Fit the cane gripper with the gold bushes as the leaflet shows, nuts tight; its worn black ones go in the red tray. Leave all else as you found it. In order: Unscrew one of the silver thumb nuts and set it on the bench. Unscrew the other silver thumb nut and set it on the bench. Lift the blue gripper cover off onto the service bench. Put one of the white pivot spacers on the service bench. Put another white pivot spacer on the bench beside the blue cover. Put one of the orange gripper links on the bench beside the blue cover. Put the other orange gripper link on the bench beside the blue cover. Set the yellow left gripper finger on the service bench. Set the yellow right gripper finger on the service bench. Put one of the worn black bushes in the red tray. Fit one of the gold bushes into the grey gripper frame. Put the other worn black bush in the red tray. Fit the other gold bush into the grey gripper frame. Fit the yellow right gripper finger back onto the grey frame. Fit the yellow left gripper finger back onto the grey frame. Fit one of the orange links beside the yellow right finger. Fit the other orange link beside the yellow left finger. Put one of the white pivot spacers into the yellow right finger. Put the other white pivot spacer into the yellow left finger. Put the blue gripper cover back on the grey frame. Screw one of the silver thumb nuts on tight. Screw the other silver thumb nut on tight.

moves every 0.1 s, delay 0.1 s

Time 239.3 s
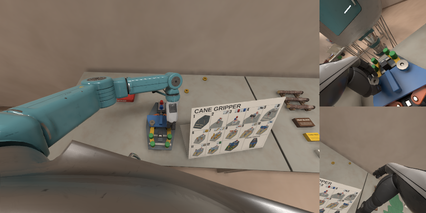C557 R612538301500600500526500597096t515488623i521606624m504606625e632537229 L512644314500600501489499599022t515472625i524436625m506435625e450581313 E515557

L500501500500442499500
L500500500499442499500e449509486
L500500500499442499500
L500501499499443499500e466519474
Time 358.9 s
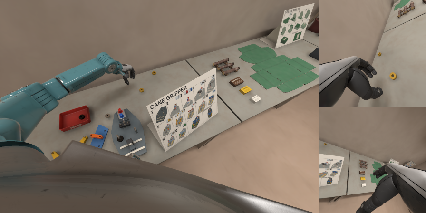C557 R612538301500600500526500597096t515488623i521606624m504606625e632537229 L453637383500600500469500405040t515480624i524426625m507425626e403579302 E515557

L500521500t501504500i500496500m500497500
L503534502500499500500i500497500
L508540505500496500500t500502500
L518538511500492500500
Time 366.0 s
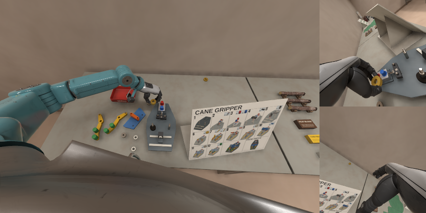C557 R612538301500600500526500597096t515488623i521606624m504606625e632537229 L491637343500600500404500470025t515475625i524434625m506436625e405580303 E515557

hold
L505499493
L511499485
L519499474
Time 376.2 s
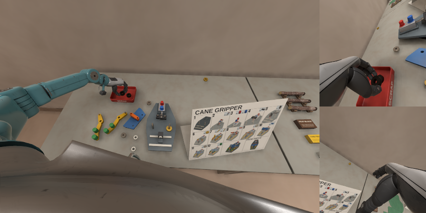C557 R612538301500600500526500597096t515488623i521606624m504606625e632537229 L437652372501600500428500430026t515474624i524433625m506433625e393576296 E515557

L486508517501496501500
L491506509
L495503505500499500500
L499501502500499500500
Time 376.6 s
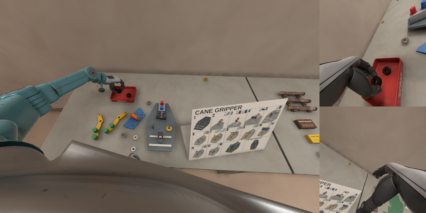C557 R612538301500600500526500597096t515488623i521606624m504606625e632537229 L431656378500600500432500427026t515474624i524433625m506433625e399579299 E515557

hold
hold
hold
L501510499
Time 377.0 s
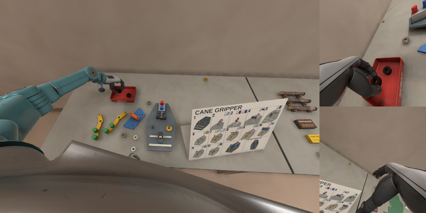C557 R612538301500600500526500597096t515488623i521606624m504606625e632537229 L431656379500600500432500427026t515474624i524433625m506433625e399579299 E515557

L502519499
L502523499t500486496
L501521500
L500517500
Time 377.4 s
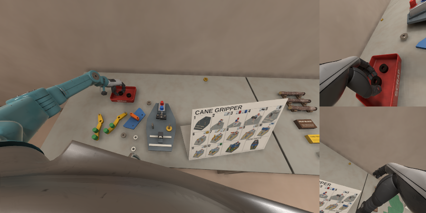C557 R612538301500600500526500597096t515488623i521606624m504606625e632537229 L432663379500600500432500427026t515474624i524433625m506433625e403582300 E515557

L500511500
L500505500
hold
hold
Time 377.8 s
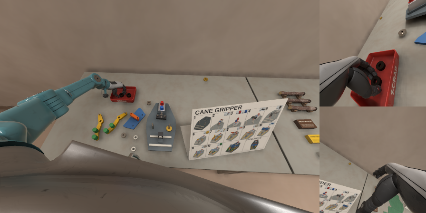C557 R612538301500600500526500597096t515488623i521606624m504606625e632537229 L432667379500600500432500427026t515474624i524433625m506433625e408585301 E515557

Lt500489498i500505499m500506498
Lt500496499i500502499m500502499
L500499500500499500500t500501500i500499500m500499500
L500498500t500501500i499498500
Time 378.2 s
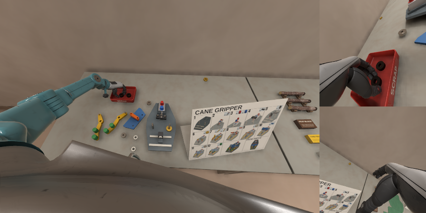C557 R612538301500600500526500597096t515488623i521606624m504606625e632537229 L432667379500600500432500426027t515475624i524433625m506433625e408585301 E515557

L500489501t500501500i500498500m500498500
L500477501500501500500t500502500i500498500m500498500e482485499
L500460500t500505500i500496500m500495500
L500447499t500504500i500496500m500495500
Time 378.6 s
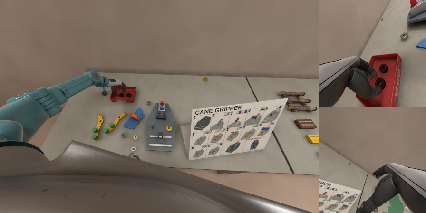C557 R612538301500600500526500597096t515488623i521606624m504606625e632537229 L432660379500600500432500426032t515477624i524430625m506430625e404582300 E515557

L500439499
L500439500i500498500
L500449500
L500462500
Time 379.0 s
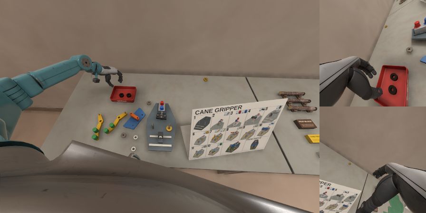C557 R612538301500600500526500597096t515488623i521606624m504606625e632537229 L432636379500600500432500426039t515480624i524426625m506426625e391570298 E515557

L500476500
L501487500
L500495500
hold
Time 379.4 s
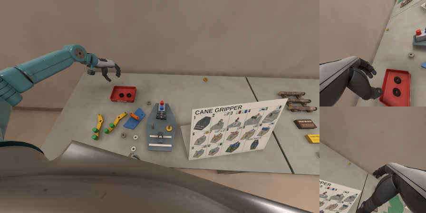C557 R612538301500600500526500597096t515488623i521606624m504606625e632537229 L432627379500600500432500426040t515480624i524426625m506426625e388565297 E515557

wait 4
Ri501500500
Ri502500500m501500500
Rm502500500
Rm502500500
Ri501500500
hold
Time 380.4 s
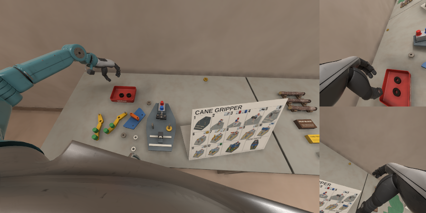C557 R612538301500600500526500597096t515488623i523605624m505606625e632537229 L432627379500600500432500427040t515480624i524426625m506426625e388565297 E515557

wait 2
R500510500
R500523500
R500539500
R500551500
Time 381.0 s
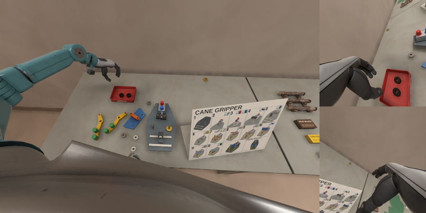C557 R612542301500600499526501597096t515488623i524605624m506606625e633538226 L432627379500600500432500427040t515480624i524426625m506426625e388565297 E515557

R500560500
R500563500
R501563500
R503561499500501500500
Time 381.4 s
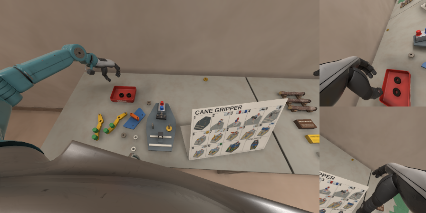C557 R612563301500600499526501596096t515488623i524605624m506606625e633542214 L432626379500600500432500427040t515480624i524426625m506426625e388565297 E515557

R511552495500505500500
R522542489501510500500
R535534484501515500500
R544530480500518500500
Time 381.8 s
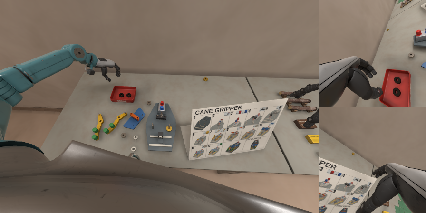C557 R617589298500600499533501594096t515488623i524605624m506606625e633542206 L432627379500600500432500427040t515480624i524426625m506426625e388565297 E515557

R548528478500520500500
R549528477500521500500
R549529478500520500500
R548529478500520500500
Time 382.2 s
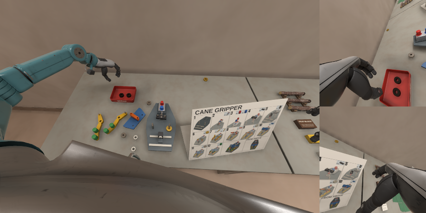C557 R636601290499600499558501581096t515488623i524605624m506606625e631538198 L432627379500600500432500427040t515480624i524426625m506426625e388565297 E515557

R548529478500521499500
R548528478500521499500
R548528478500520499500
R548529478500520499500
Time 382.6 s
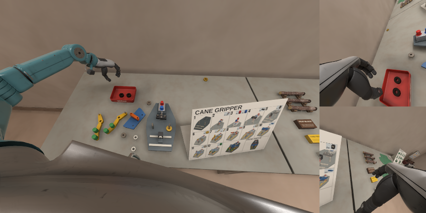C557 R654612281499600500577501563096t515488623i524605624m506606625e631538197 L432627379500600500432500427040t515480624i524426625m506426625e388565297 E515557

R548529478501520500500
R548528478501520500500
R547528478500520499500
R545527480500519499500
